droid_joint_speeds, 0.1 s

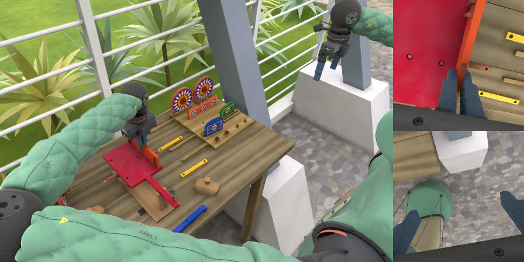R joints 127 86 -96 134 -66 110 -128, 451 -439 302, 0 0 -100, 0 -100 0, 110. L joints 114 44 -114 108 -77 78 59, 748 190 130, 0 0 -100, 0 -100 0, 6. Torso joints 554. Base. Camera 103 526 833, 54 -50 -67, -68 -73 0

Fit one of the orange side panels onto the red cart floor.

[0.00, 0.01, 0.00, 0.01, 0.00, 0.00, 0.00, 0.00, 0.00, 0.00, 0.00, 0.01, 0.00, 0.00, 0.01, 0.84, 0.002, 0.000, 0.000, 0.00]
